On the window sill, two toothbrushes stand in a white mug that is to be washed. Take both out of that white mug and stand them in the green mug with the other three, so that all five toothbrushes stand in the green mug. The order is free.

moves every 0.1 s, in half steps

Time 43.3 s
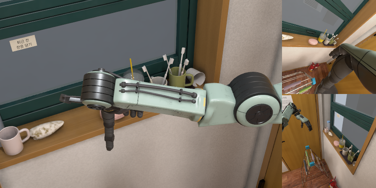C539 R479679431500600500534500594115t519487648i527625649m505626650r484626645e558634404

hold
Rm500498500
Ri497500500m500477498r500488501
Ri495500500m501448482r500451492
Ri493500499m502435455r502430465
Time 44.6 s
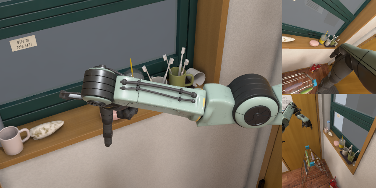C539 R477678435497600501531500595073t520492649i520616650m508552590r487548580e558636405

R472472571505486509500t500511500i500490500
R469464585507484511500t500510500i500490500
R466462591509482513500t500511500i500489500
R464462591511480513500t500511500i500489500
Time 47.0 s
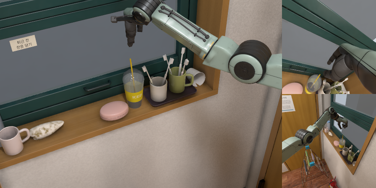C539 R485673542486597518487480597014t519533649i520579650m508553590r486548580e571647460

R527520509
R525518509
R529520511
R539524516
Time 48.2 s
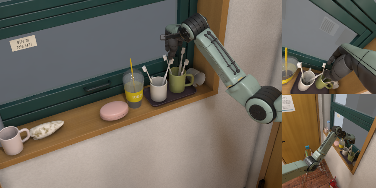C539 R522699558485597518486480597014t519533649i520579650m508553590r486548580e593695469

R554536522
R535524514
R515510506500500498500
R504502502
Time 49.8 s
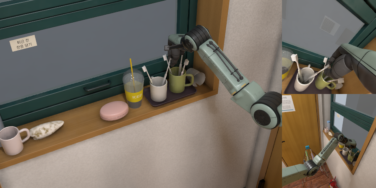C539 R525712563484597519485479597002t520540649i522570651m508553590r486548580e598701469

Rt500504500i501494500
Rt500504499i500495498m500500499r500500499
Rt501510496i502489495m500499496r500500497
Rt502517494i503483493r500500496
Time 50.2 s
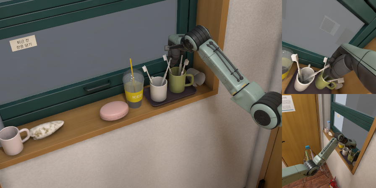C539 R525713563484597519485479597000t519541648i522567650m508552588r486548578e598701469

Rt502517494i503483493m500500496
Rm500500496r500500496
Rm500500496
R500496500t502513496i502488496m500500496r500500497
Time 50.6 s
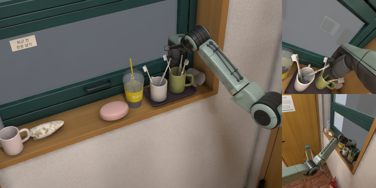C539 R525713563484597519485479597000t519542648i522566649m508552583r486548574e598701469

R500484500t502507498i501495498m500500496r500501497
R500468498500500498500m500500496r500501497
R499448494500498498500i501494498m500500496r500501497
R497432490502496498500m500500497r500501497
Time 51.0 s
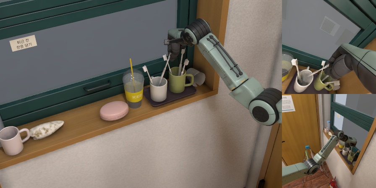C539 R525706563485597519484479597000t520542648i522567650m508553579r486549571e597698470

R496424483505488494500
R494422477505480492500t500506498i501493498m500501498r500501498
R495424475505480492500
R496432477505482492500
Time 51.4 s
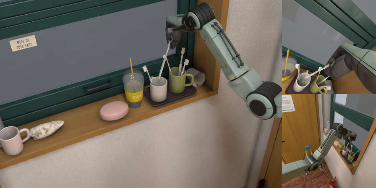C539 R523687558487597521470476592000t520542648i522567650m508554576r486551568e594692472

R496450483505486494500
R497466490502492496500
R499486494500496498500
hold
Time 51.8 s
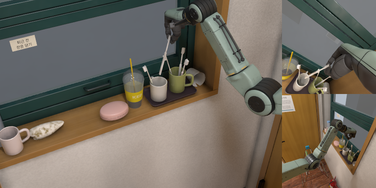C539 R523681556488597522464475590000t520541648i522567650m508554576r486551568e592689472

hold
hold
R512498501502494498500
R528496505505488494500
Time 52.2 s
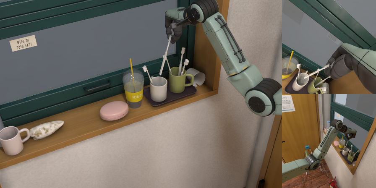C539 R525681556489597523461474588000t520541648i522567650m508554576r486551568e593690473

R545496515505482492500
R555498528507476491500
R558500544507474489500t501508498i501493498r500501500
R552504556507476491500t501510497i501491497
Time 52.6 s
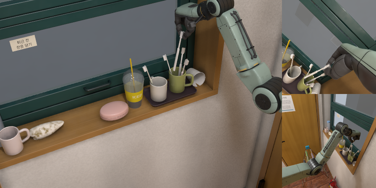C539 R536681564492596527444474579000t520542648i522567650m508554576r486551568e600692478

R541520551505480492500t502512497i502489497
R530538539505486494500t502513496i502488495
R516552522502492496500t502515496i503486495
R506564505t502516495i503484494
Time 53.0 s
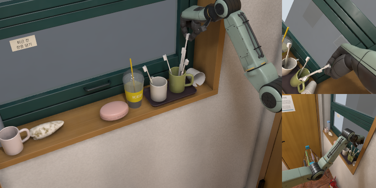C539 R542690571493596528436474572000t520542648i523566650m508554576r486552568e607695482

R500568498t502514496i502487496
R500568498t501508497i500492497r500500499
R500554500t501506498i500494498
R500540500
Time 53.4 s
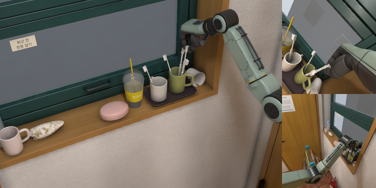C539 R542702571493596528436474573000t520542648i522566650m508554576r486552567e610703478

R500530500
R500526498
R500524498
R500520500
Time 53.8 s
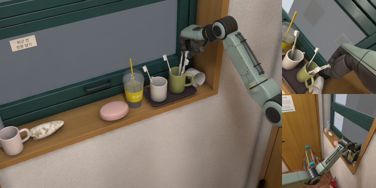C539 R542709571493596528436474573000t520542648i522567650m508554576r486552567e611706476

hold
R502504500
hold
hold
Rt501505499i501495499
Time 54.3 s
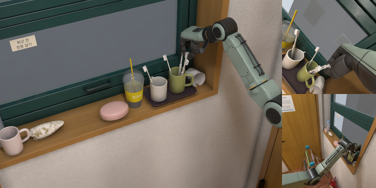C539 R542710571493596528436474573000t520542648i522567650m508554576r486552567e612707476

R502500500t500502500i500498500
Rt500499500i500500499
Ri500501500
R502498498t500499500
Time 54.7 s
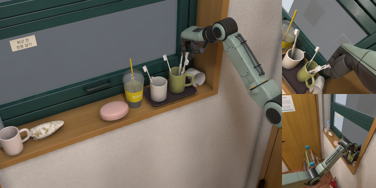C539 R542710571493596528436474573001t520540649i522567650m508554576r486552567e612707476

Ri500501500
Rt500497500i499503500
Rt500494500i499508500m500499503r500499504
Rt500492500i499510500m500499505r500499506
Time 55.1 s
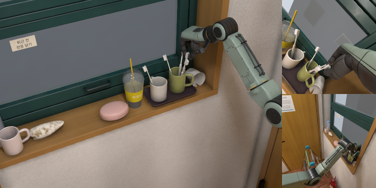C539 R542710571493596528436474573006t520537648i521571650m508553576r486551567e612707476

Rt500495500m500497507r500499506
R500488500t500498500m500500508r500499507
R500472500r500499506
R490454497m500501505r500499505
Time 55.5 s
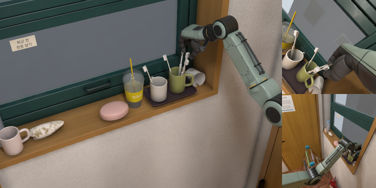C539 R542708571493596528436474573014t520533649i521579650m508552584r486550575e611706476

R479444492500502500500r500499503
R460458482496510502500m500500503
R440484474488518503500
R427502468484524502500
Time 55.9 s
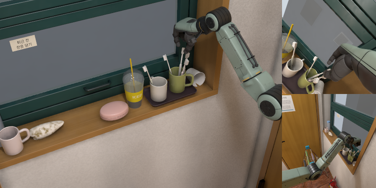C539 R534699567494597524442477578014t520533649i521579650m508552589r486549579e604698477

R417508463483526504500
R414512461483526504500
R414512461486526503500
R420510461486524503500
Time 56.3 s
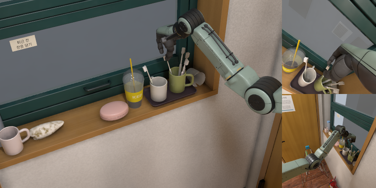C539 R517702560495599514458486589014t520533649i521579650m508552589r486548579e591686473

R427510464487520505500
R442508474490516503500
R462504482494512501500
R479500490496506502500
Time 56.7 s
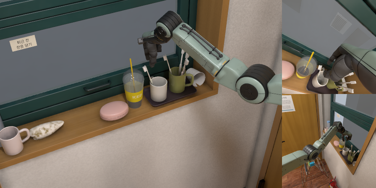C539 R502704552495600505472494596014t520533649i521579650m508552589r486548579e582673470

hold
hold
R500500500
hold
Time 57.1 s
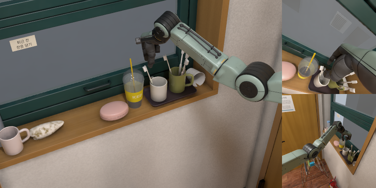C539 R501704551494600504473495596014t520533649i521579650m508552589r486548579e582672470

hold
hold
hold
R496510500
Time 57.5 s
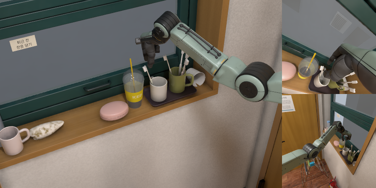C539 R501704551494600504473495596014t520533649i521579650m508552589r486548579e582672470

R490520497
R488526497500502502500
R488526497t500502500i500497500
R492524499t500505500i500494500
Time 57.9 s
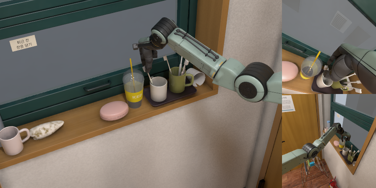C539 R498709551494600504474495596013t520533649i521578650m508552589r486548579e581671469

R496518500
R498512500t500504500i501494500
Rt500504500i501494500
Rt500504500i501494500
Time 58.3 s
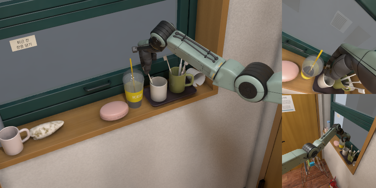C539 R498712551494600504474495596003t520539649i522570651m508552589r486548579e581671469

Rt500504500i501494500
Rt500504500i501494500
Rt500502499i501496499
Rt500509497i501490496m500500498r500500498
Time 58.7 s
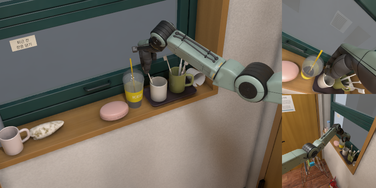C539 R498712551493600504474495596000t520540649i522566651m508552589r486548579e581671469

Rt501516494i502485493m500500496r500500496
Rt502518494i503484493
Ri503483493m500500496r500500497
R502496500m500500496r500500497
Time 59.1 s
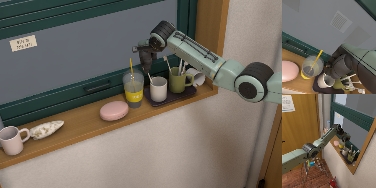C539 R498712551494600504474495596000t519542648i522565650m508552584r486549575e581672469

R500482500m500500496r500500497
R502466498498498500500m500500496r500501497
R508446499m500500496r500501497
R516432502500496504500
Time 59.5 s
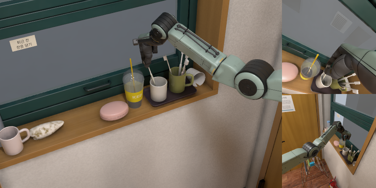C539 R499703551493600503473495596000t519542648i522565650m508553579r486550571e581669469

R526430503499492510500m500500497r500501497
R534434504499490512500
R535434508499488514500m500501498r500501498
R536434506499488514500
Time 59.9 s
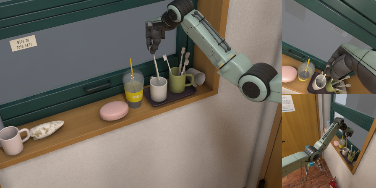C539 R504690551484599502467493594000t519542648i522565650m508553577r486550569e585675473

R532444505499490512500
R522460502499494508500m500501499r500501499
R512478501500496504500
R504492500
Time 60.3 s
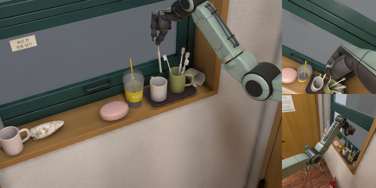C539 R509680552478597501462490592000t519542648i522565650m508554576r486552567e589676476

hold
hold
R504498500
R520498502500500502500
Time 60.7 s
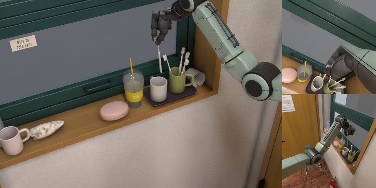C539 R510680552478597501462490592000t519542648i522565650m508554576r486552567e589676476

R540500504499500506500
R563500511497500508500
R578502520497500510500
R574512538497500508500
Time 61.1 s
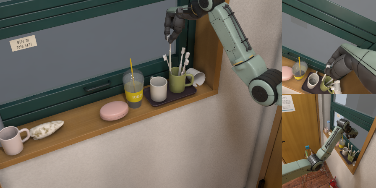C539 R524681556471596500463489592000t519542648i522565650m508554576r486552567e597685479

R555526548497500506500
R529546533
R509566513
R498574500
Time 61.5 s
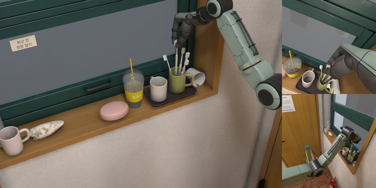C539 R529692562470595499463489592000t519542648i522565650m508554576r486552567e604691481

R498572498
R500560498
R502548500t504517495
R502538500
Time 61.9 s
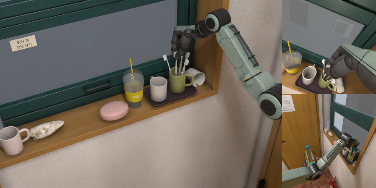C539 R529705562470595499463489592000t520542648i522565650m508554576r486552567e606699478

R500530500
R500524498
R500520498
R500512500
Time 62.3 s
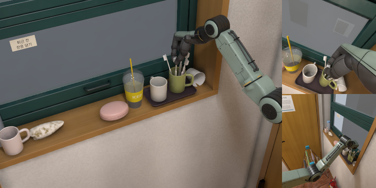C539 R529710561470595499463489592000t520542648i522565650m508554576r486552567e607702476

hold
hold
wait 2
R500500498t502513496i502487496
Rt501504499i501496499
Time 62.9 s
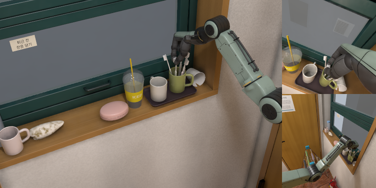C539 R529710562470595499463489592000t520542648i522565650m508554576r486552567e607702476

R500500498t500499500i500500499
Ri500500499
R500500498t500499500i500500499
Ri500501500
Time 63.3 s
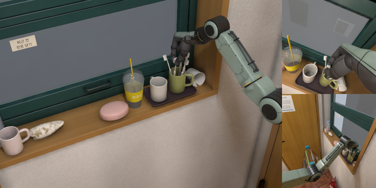C539 R529710561470595499463489592002t520540649i522567650m508554575r486552567e607703476

Rt500497500i499503500
Rt500493500i499509500m500498503r500499503
Rt500491500i499512500m500499505r500499506
Rt499500500i500503500m500499509r500499506
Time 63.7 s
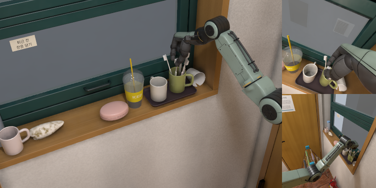C539 R529710561470595499463489592011t520534649i521575650m508553578r486551570e607703476

Rt500501500i500501500m500501506r500499507
Rt500503500m500500503r500499506
Rt500501500m499500503r500498505
Rt500501500
